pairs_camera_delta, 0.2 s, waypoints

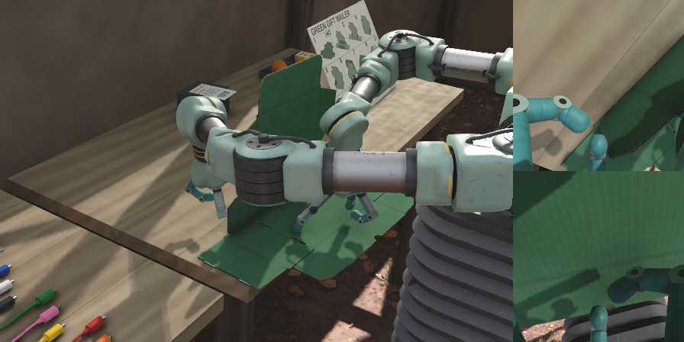R 196 112 1385, 10 86 49, 97 -20 15, 84, tips 0 -111 126, 17 10 108, -17 10 108. L -72 80 1359, 13 76 64, 77 -48 42, 81, tips 0 108 127, 16 -9 108, -16 -10 108. Base. Camera 1539, 5 -88 -48

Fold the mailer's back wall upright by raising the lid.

R: position x=+2 y=+5 z=+5 rotation rx=+1.0 ry=+1.9 rz=-2.4 grip=-4 thumb thumb_x=+0 thumb_y=+6 thumb_z=+4 index index_x=+0 index_y=+0 index_z=+0 middle middle_x=+1 middle_y=+0 middle_z=+0 | L: position x=-25 y=+7 z=+12 rotation rx=+9.6 ry=+2.2 rz=-4.1 grip=+1 thumb thumb_x=+0 thumb_y=+3 thumb_z=-1 index index_x=+0 index_y=+0 index_z=+0 middle middle_x=+0 middle_y=+0 middle_z=+0 | base forward=+0 left=+0 turn_left=+0.0
